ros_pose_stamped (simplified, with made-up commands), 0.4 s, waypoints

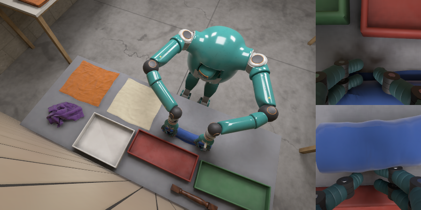R 623 -100 40, 26 0 -97, 0 100 0, 13, tips 0 -15 145, 12 15 147, -12 15 147. L 623 124 39, 25 -1 -97, -1 -100 0, 13, tips 0 15 145, 12 -15 147, -12 -14 146. Base. Camera 922 -72 1116, -39 -15 -91, -40 92 2
right_pose: {position: {x: 0.6226, y: -0.1000, z: 0.0401}, orientation: {x: -0.002, y: 0.991, z: 0.000, w: 0.131}}
right_gripper: {position: 0.0132}
right_thumb: {thumb_x: 0.0000, thumb_y: -0.0154, thumb_z: 0.1453}
right_index: {index_x: 0.0115, index_y: 0.0152, index_z: 0.1473}
right_middle: {middle_x: -0.0115, middle_y: 0.0146, middle_z: 0.1467}
left_pose: {position: {x: 0.6234, y: 0.1237, z: 0.0387}, orientation: {x: 0.992, y: -0.007, z: 0.125, w: 0.002}}
left_gripper: {position: 0.0127}
left_thumb: {thumb_x: 0.0000, thumb_y: 0.0152, thumb_z: 0.1453}
left_index: {index_x: 0.0115, index_y: -0.0145, index_z: 0.1467}
left_middle: {middle_x: -0.0115, middle_y: -0.0145, middle_z: 0.1463}
base: {forward: 0.0000, left: 0.0000, turn_left: 0.000}

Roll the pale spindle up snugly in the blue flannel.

right_pose: {position: {x: 0.6216, y: -0.1001, z: 0.0642}, orientation: {x: -0.002, y: 0.991, z: 0.000, w: 0.131}}
right_gripper: {position: 0.0135}
right_thumb: {thumb_x: 0.0000, thumb_y: -0.0152, thumb_z: 0.1452}
right_index: {index_x: 0.0115, index_y: 0.0148, index_z: 0.1470}
right_middle: {middle_x: -0.0115, middle_y: 0.0146, middle_z: 0.1464}
left_pose: {position: {x: 0.6238, y: 0.1241, z: 0.0623}, orientation: {x: 0.992, y: -0.007, z: 0.130, w: 0.004}}
left_gripper: {position: 0.0129}
left_thumb: {thumb_x: 0.0000, thumb_y: 0.0155, thumb_z: 0.1454}
left_index: {index_x: 0.0115, index_y: -0.0141, index_z: 0.1459}
left_middle: {middle_x: -0.0115, middle_y: -0.0143, middle_z: 0.1462}
base: {forward: 0.0001, left: 0.0001, turn_left: 0.000}
